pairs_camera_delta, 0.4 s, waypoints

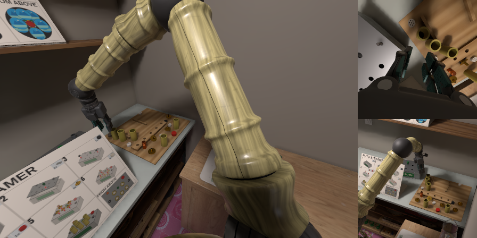R -391 44 689, 2 73 68, 99 -12 10, 35. Base. Camera 571, 0 -83 -56

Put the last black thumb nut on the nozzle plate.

position x=+109 y=-46 z=+91 rotation rx=+6.4 ry=+13.3 rz=+9.2 | base forward=+0 left=+0 turn_left=+0.0
